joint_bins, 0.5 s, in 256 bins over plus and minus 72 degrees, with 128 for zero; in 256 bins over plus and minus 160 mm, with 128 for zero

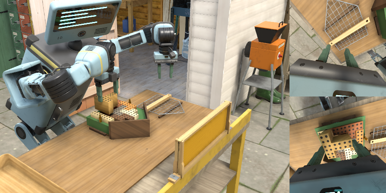R joints 139 29 -81 123 -67 96 -72, 358 -82 151, 0 0 -100, 21 98 0, 88. L joints 141 44 -90 100 107 -101 0, 503 220 161, 0 0 -100, -85 -52 0, 46. Torso joints 344. Base. Camera 1091 -1177 754, -41 81 -42, 90 45 -1

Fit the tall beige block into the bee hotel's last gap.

126 128 127 129 126 127 128 178 128 128 128 128 128 128 128 107 128 128 128 128
